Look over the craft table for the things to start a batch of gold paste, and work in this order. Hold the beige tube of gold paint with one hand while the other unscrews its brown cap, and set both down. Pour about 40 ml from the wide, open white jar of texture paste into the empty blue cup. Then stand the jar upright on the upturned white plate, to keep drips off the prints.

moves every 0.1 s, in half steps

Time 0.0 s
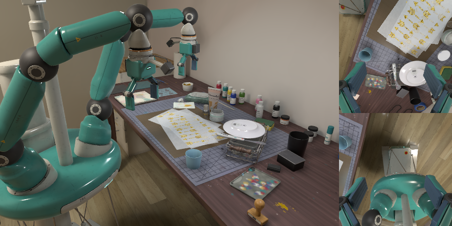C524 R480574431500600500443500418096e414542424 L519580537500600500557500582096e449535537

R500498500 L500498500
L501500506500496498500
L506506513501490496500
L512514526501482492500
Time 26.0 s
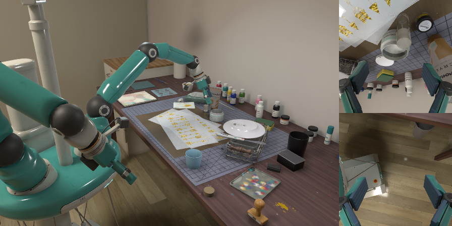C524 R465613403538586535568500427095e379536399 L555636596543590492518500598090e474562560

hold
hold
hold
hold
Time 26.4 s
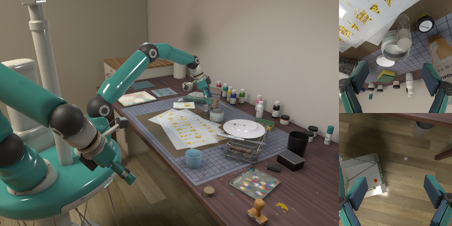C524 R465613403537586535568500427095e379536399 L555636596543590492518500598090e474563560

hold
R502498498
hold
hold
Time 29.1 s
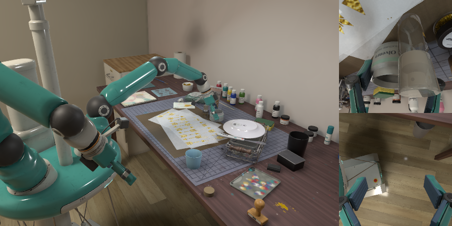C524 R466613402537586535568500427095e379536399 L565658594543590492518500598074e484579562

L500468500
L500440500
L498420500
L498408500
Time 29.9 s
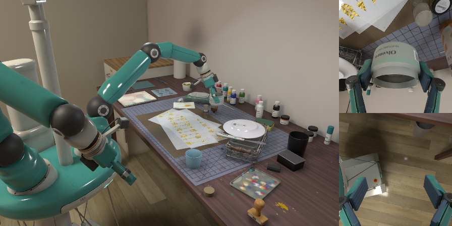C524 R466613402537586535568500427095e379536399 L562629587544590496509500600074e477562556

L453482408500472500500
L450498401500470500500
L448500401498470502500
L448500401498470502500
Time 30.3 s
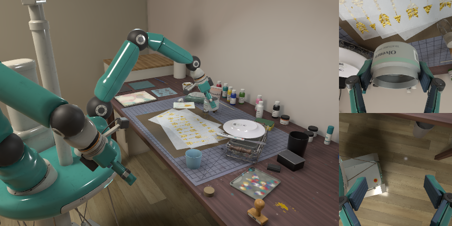C524 R466613402537586535568500427095e379536399 L551629566544590506488500599074e465546546

L450498403498468502500
L450498401498468502500
L452498402497470504500
L454500402495470505500
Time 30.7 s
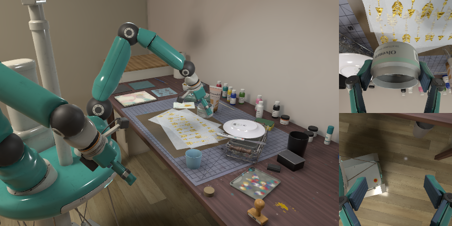C524 R466613402537586535568500427095e379536399 L541629545540590514466500594074e457539539

L455500400495470507500
L457500398493472509500
L459500399490472511500
L459500399490474513500
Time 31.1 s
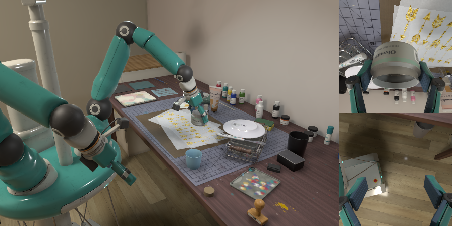C524 R466613402537586535568500427095e379536399 L532629523531593517448502585074e456537535

L461500397488474514500
L464500393485474516500
L464500393485476518500
L464500393485476520500
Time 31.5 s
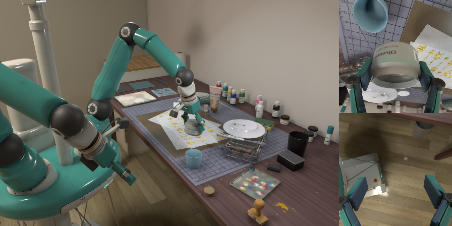C524 R466613402537586535568500427095e379536399 L524630501518597513434502575074e460537529

L466500394483476520500
L468500394483478520500
L471502400481478519500
L478504422477478519500
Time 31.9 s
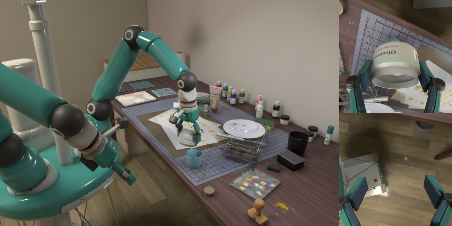C524 R466613402537586535568500427095e379536399 L517630480504600503422501563074e466539520

L486504445473478520500
R498496502 L497504467469478520500
L503508482469480520500
L507508491469482518500
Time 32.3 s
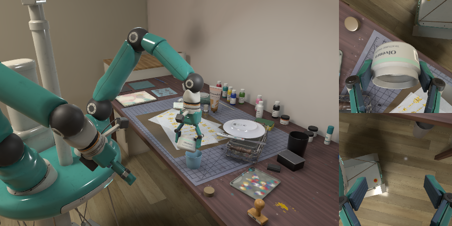C524 R465613402537586535568500427095e379536399 L517632473491598482414501550074e469541520

L509506497467482515500
L508506499467482515500
L506506501467484515500
L506504501468484513500
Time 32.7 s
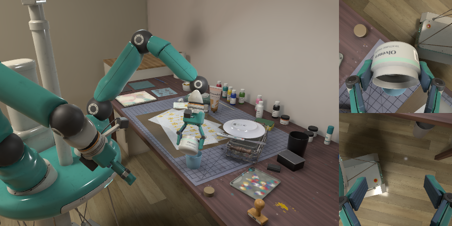C524 R465613402537586535568500427095e379536399 L518634473484589458408502539074e473544524

L508504501468482513500
L508504503468482511500
L507504505466484511500
L507504505466484509500
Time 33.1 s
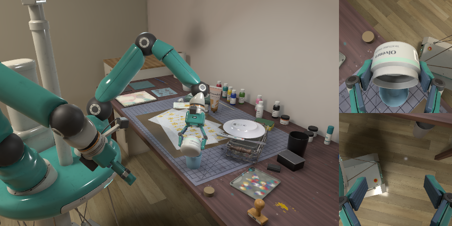C524 R465613402537586535568500427095e379536399 L520636473483575436404502527074e476547529

L507504505466482509500
L507502505466482509500
L507502505467484507500
L505500505473488506500
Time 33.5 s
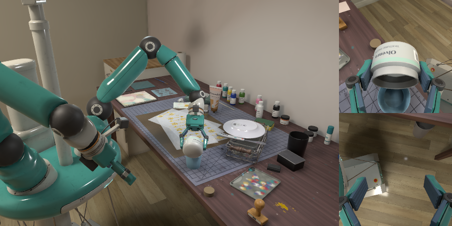C524 R465613402537586535568500427095e379536399 L522637474489556418401501514074e479552534

L501500504483492504500
L500498502491496503500
hold
hold
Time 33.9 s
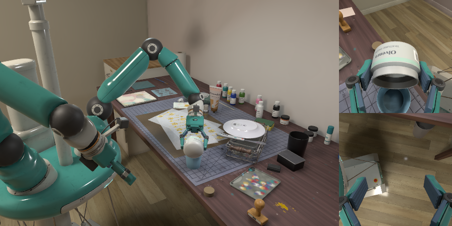C524 R465613402537586535568500427095e379536399 L522637475490551415401500511074e481554535

hold
hold
hold
hold
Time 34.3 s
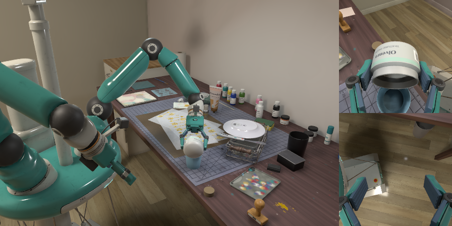C524 R465613402537586535568500427095e379536399 L522637475490551415401500512074e481554535

hold
hold
hold
hold
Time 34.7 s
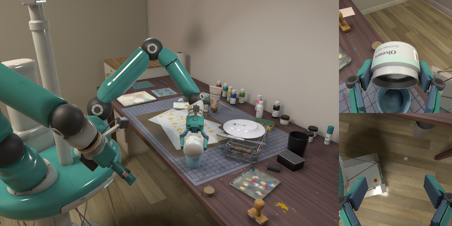C524 R465613402537586535568500427095e379536399 L522637475490551415401500512074e481554535

hold
L501498504496500499500
L505498507492500501500
L505500507486500502500
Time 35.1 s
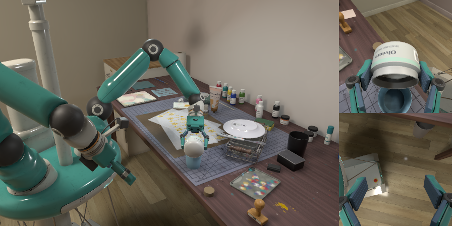C524 R465613402537586535568500427095e379536399 L523637476490548413401500512074e482555536

L503500507479500503500
L501498508473500502500
L500494510469500503500
L500492512465500505500
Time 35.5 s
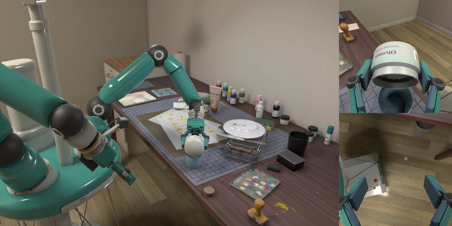C524 R465613402537586535568500427095e379536399 L523637477489529405401500512074e486561539

L500492512463500504500
L500492512465498503500
L500494512467498503500
L500494510471500504500
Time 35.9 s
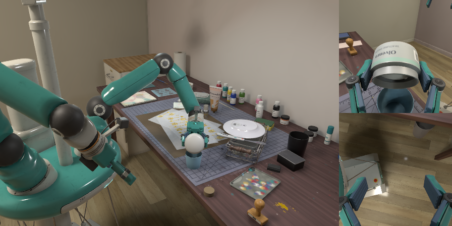C524 R465613402537586535568500427095e379536399 L524636480489505401401500511074e492571542

L501496508475500502500
L499496506482500501500
L499498504489500504500
L504498501496500514500
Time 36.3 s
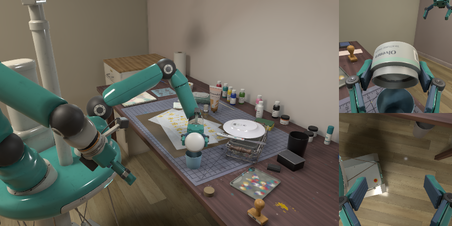C524 R465613402537586535568500427095e379536399 L524636481489493401401498511074e495577543

L510498500500500524500
L508498499503500521500
hold
L496496499499500492500
